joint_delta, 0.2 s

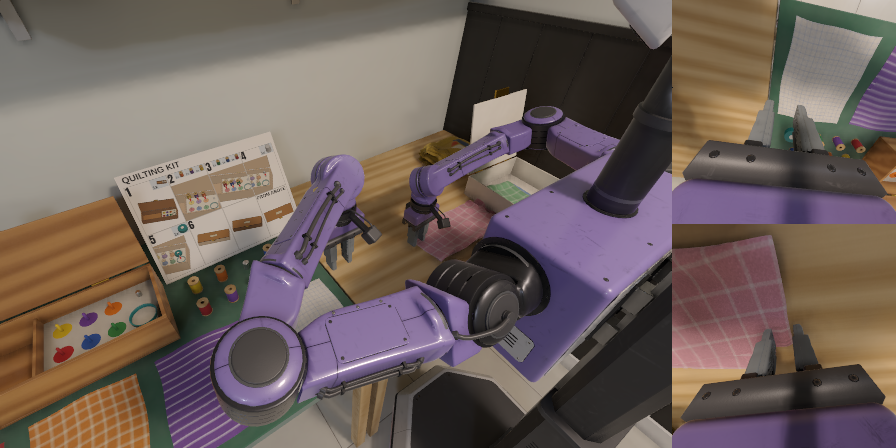R joints 88 25 75 106 -70 -91 104, 416 -29 13, 1 -2 -100, -9 100 -2, 26. L joints 152 83 40 137 -40 -113 89, 346 287 180, 0 0 -100, -1 100 0, 29. Torso joints 692. Base. Camera -65 541 717, 64 -38 -67, -53 -85 -2

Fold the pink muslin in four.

R498513499505499505489497 L500498500499500501499500
